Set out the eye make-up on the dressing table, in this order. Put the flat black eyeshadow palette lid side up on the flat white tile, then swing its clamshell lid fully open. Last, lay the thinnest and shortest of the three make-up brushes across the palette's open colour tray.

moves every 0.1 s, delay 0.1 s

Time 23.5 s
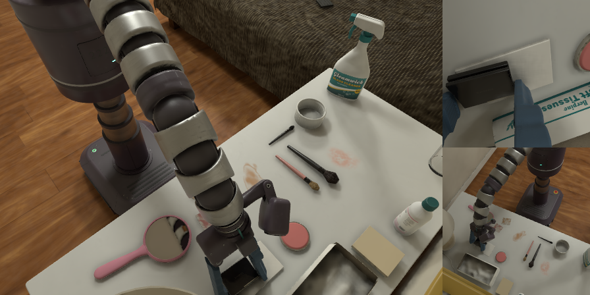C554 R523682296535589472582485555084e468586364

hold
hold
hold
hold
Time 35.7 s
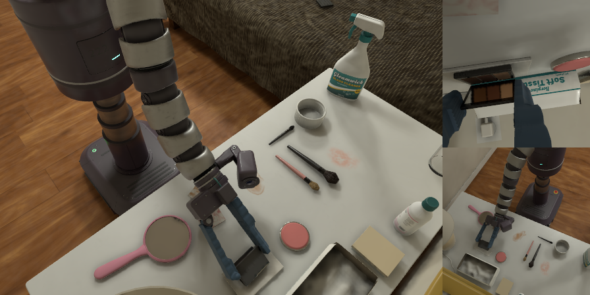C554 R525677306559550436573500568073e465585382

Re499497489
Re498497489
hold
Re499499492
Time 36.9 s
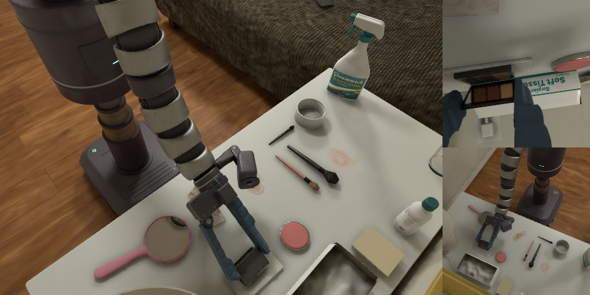C554 R525676306559550436573500568073e464583375

hold
R499499500502501502500
R500497499505502505500
R502495498508503508500
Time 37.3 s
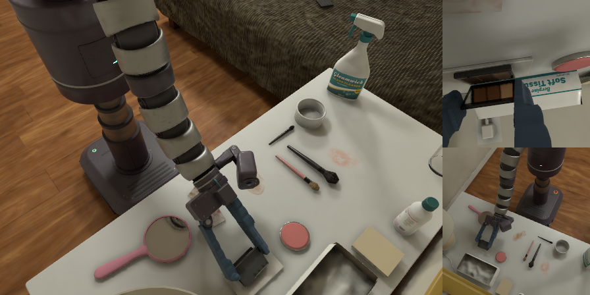C554 R525677306558553438573500568073e463582374

R503494498510503510500
R504493498511501511500
R504494498512500511500e507479492
R502497498512500511500
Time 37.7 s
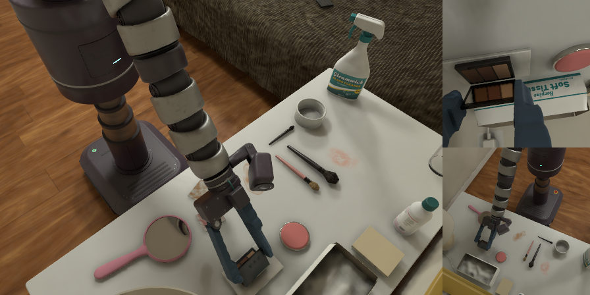C554 R526675304547569445575500566073e468572374

R504501500513500511500
R505503504515500512500
R507499508515499511500
R506498506513498508500
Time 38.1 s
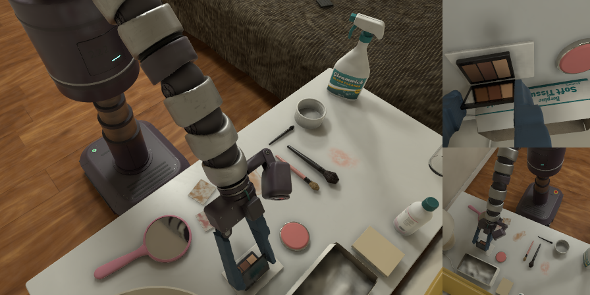C554 R527675303535583456576502565073e468570370

R502497501508499504500
R497499498504500502500
hold
R500499501
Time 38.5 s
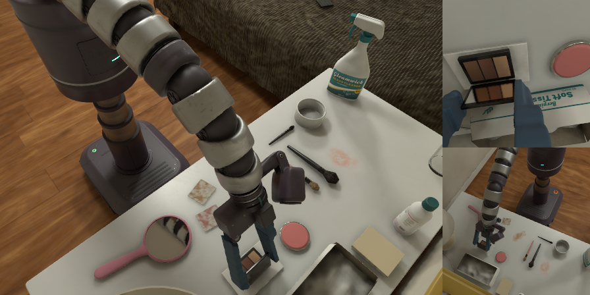C554 R528674303530589466576500566073e466576366

hold
R500499502
hold
hold
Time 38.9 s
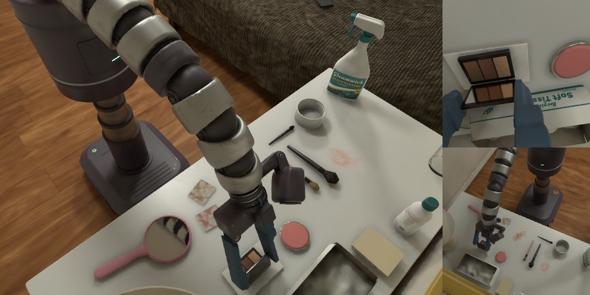C554 R528675303530589466575500566073e466577366

R500498502
hold
Re513490501
hold
R500497500
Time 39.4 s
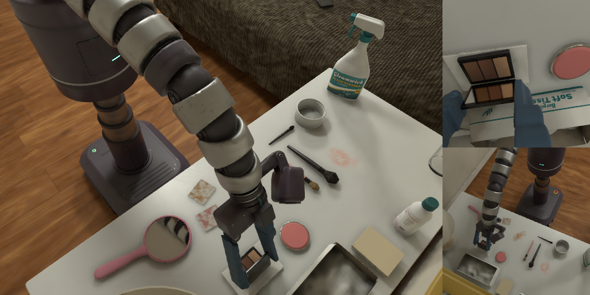C554 R529675304531589467575499566073e468575367

hold
R500497501
R500497501499500500527
hold
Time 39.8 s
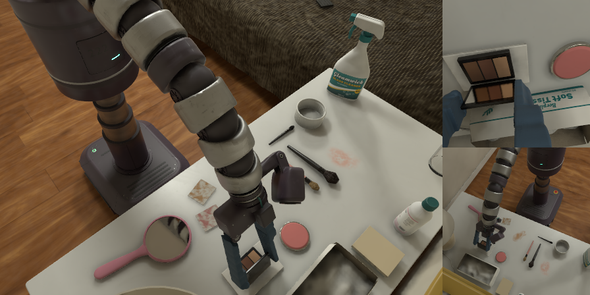C554 R528675304530589466575500566073e469573367

R500498501500500500500
hold
R500498501
R503497504
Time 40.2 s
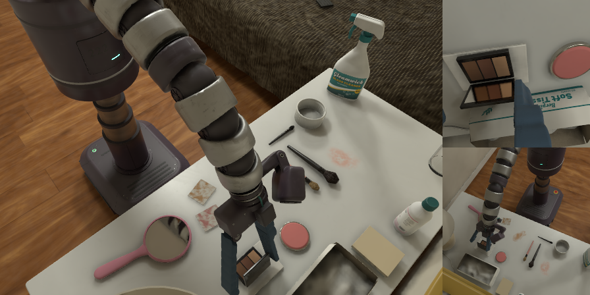C554 R528675304530589465575500566100e469573367

R506497506
R506498505497500497500
R502498501493500494500
R500497498489500491500
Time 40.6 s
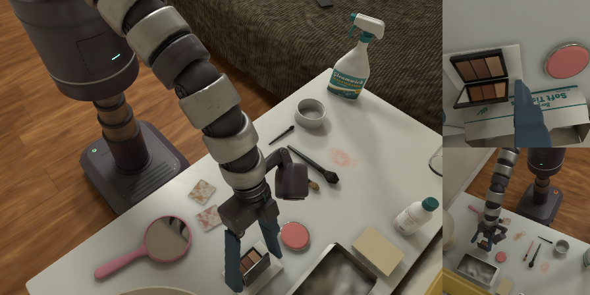C554 R530675305531588464575500566100e471572369

R500499499488500490500
R501498500489500490500
R502497502490500491500
R501498501490500491500
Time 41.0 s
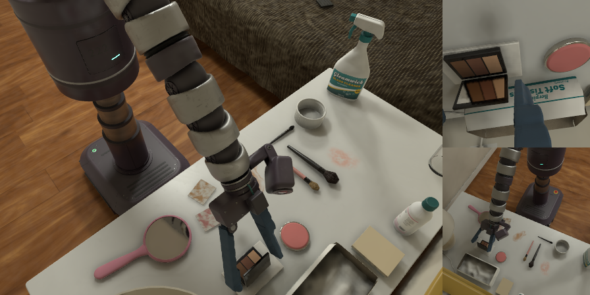C554 R531675304543576451575500566100e471570373

R500499501488500490500
R500498500488501490500
R499499501490501492500
R500497499493501495500
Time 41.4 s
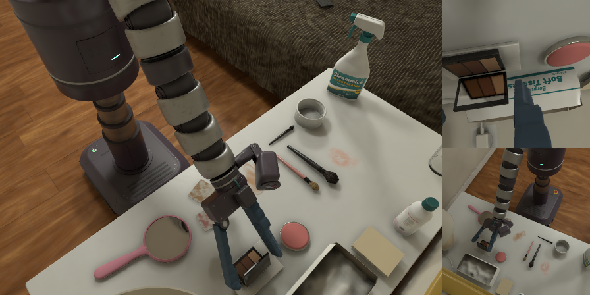C554 R531674304553561441575500566100e470576376

hold
hold
hold
R499499501
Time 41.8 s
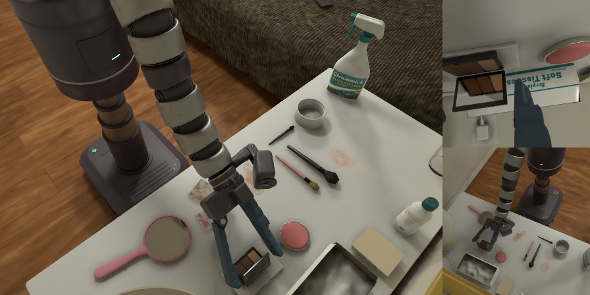C554 R531674304555554437575500566100e470579377

R499499500500500500491
R497498499
R494498498
R493498497
R494499497
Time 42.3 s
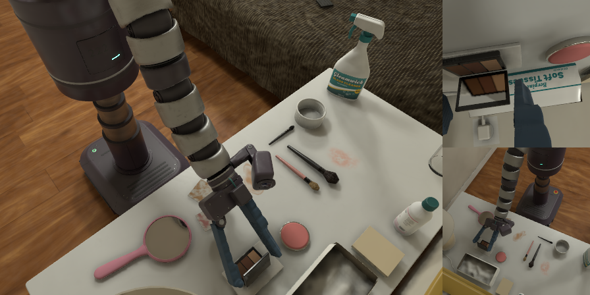C554 R530674304555554437575500566091e469579377

R496498498
R498498500
hold
R500499501500500500476
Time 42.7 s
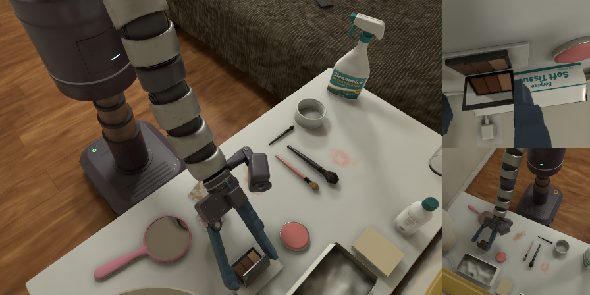C554 R529674302555554437575500566091e468579375

hold
hold
hold
hold
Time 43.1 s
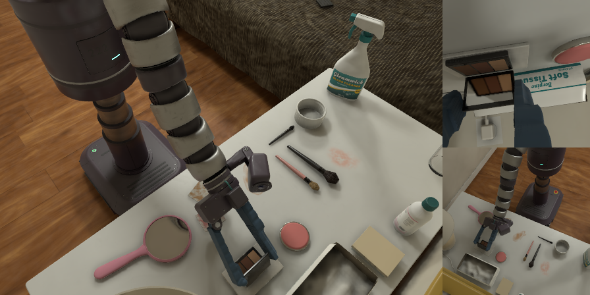C554 R529674302555555437575500566073e468579375

R500497499502501502500
R501497498505502504492
R502497497507502506500
R503496496510502509500
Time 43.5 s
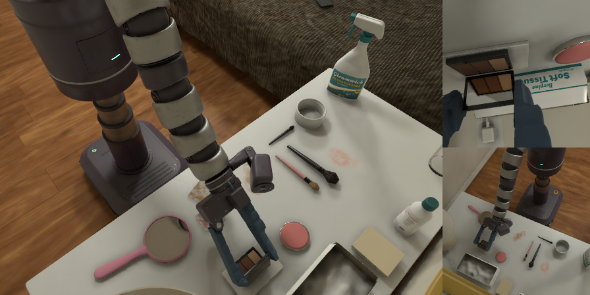C554 R529674302552558438576500565073e469577375

R503497496512501511500
R502499496512501511500
R503500497512500510500
R504500500512499509500
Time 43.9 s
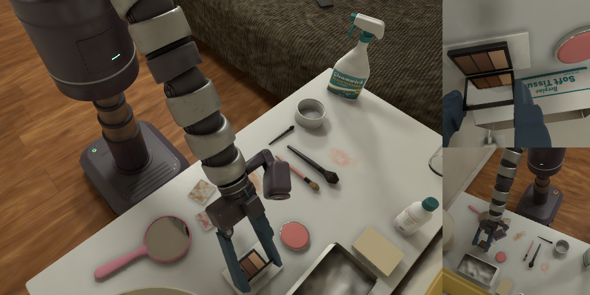C554 R530674299541575448578501562073e472571372

R505499502510499506500
R502499501507499504500
R499499498503499502500
R497499499
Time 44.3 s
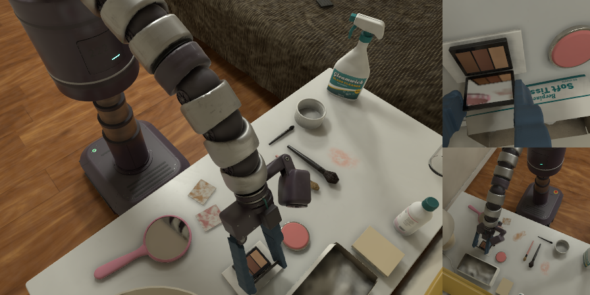C554 R532675300532586460578501563073e471577368

R500499500
R501498501500500500500
Re512495503
hold
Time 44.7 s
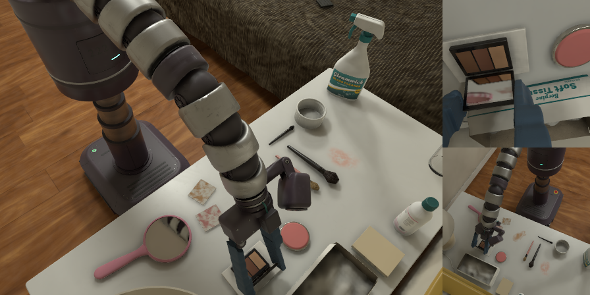C554 R531675299532586461577500563073e470578367

hold
R500498501
hold
R500498502
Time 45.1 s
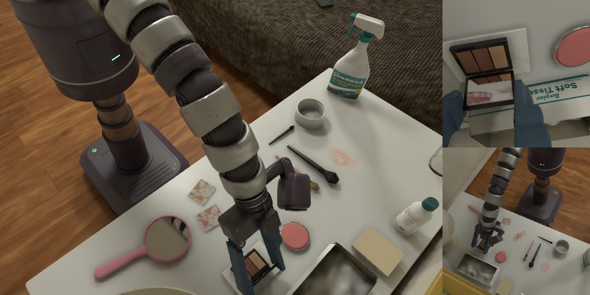C554 R531675299532586461578500563073e472576368

R499498501500500500527
hold
hold
R500499501
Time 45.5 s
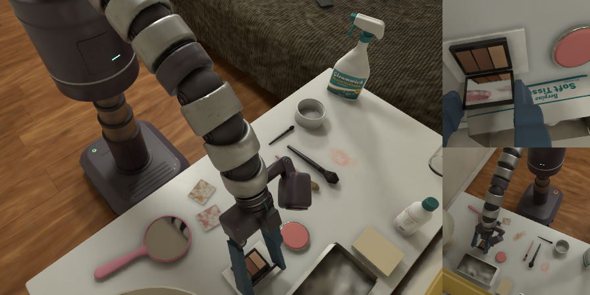C554 R532675299532587461577500563083e473576368

hold
hold
R501498502
R504497505
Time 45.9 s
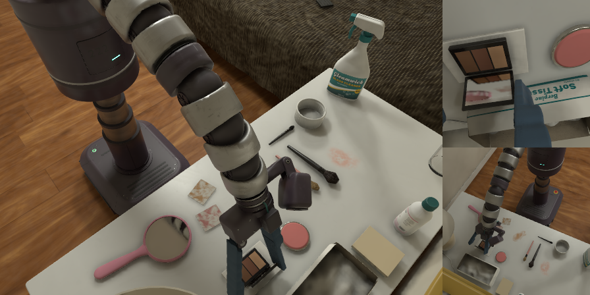C554 R532675299531587461577500563100e473576368

R506497506499500499500
R504498503495500496500
R501498500492500494500
R500496498489500492500
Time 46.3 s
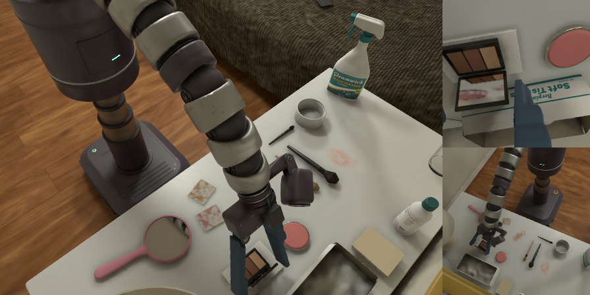C554 R534675301534585458577500563100e474575370

R501497499488500490500
R501498501488500489500
R501497501488500489500
R500498501487501490500
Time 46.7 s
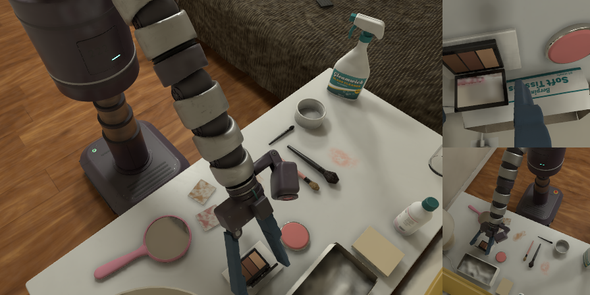C554 R534675300545571446577500564100e474574374

R501497499487501491500
R499498499490501493500
R499498499493501495500
hold
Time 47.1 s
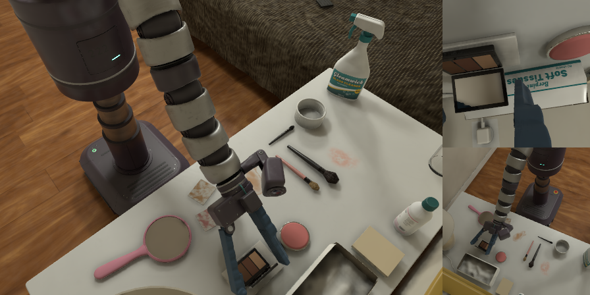C554 R534674300553555435577500563100e473582378

R500498501499500499500
hold
hold
hold
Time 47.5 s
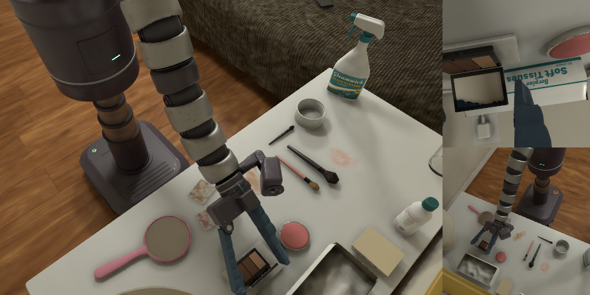C554 R535674300554552434577500563100e473584379

hold
hold
R498498499
hold
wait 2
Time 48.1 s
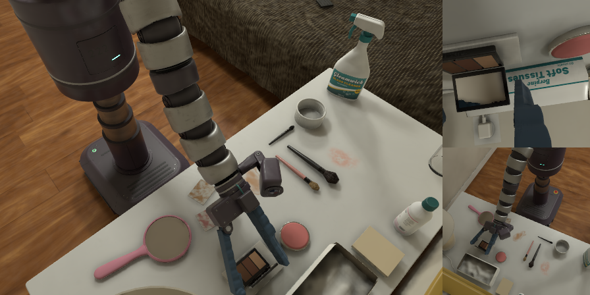C554 R534674299554552433578500563100e473584379

R497499499500500500492
R495498497
R494498496
R494498497
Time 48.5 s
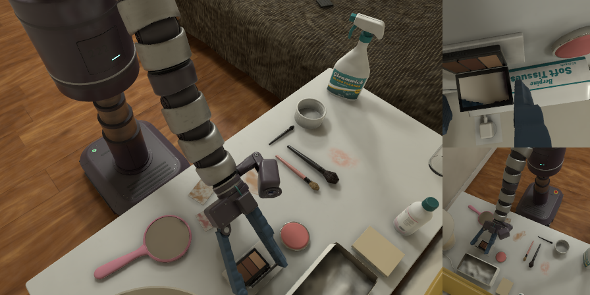C554 R533674298554552434578500563092e472584378

hold
hold
hold
R500498501500500500476
hold
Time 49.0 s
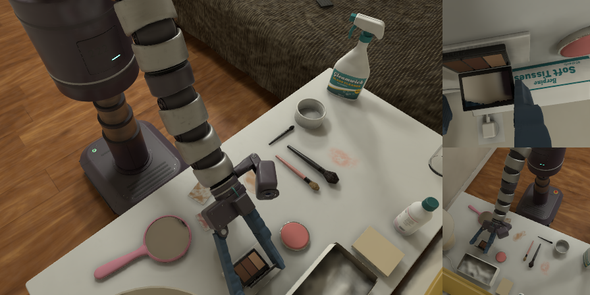C554 R532674298554552434578500563092e471584377

hold
hold
hold
hold
R500499500501500501492
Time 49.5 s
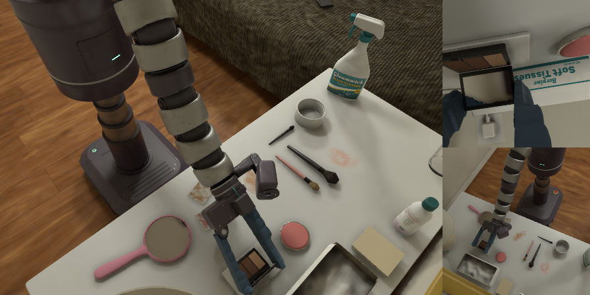C554 R532674298554552434578500563073e471584377

R500499499504500503500
R501499499507500506500
R502499498510500509500
R502500497511500509500
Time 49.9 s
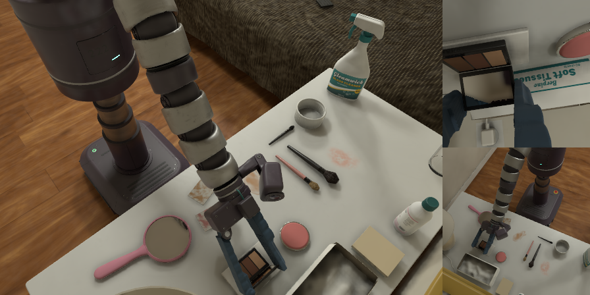C554 R533675297550560438578500563072e472581376

R501500498510500509500
R501500498510500508500
R500501499510500508500
R502502503511499508504
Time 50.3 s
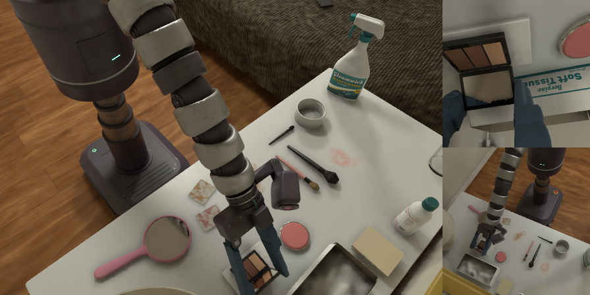C554 R533676295540575448579502562072e473577371

R503501503510498506500e500517492
R501502500508499504500
R498500497504500503500
R499499500
